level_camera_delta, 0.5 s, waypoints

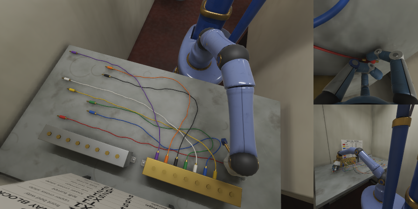R 355 678 -29, 37 93 -7, 91 -38 -15, 20, tips 0 28 101, 12 3 130, -13 4 130. Base. Camera 676, 2 94 35, 100 -2 0

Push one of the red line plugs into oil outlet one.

R500475500499507500484t500499498i490499493m507499496 B500500500
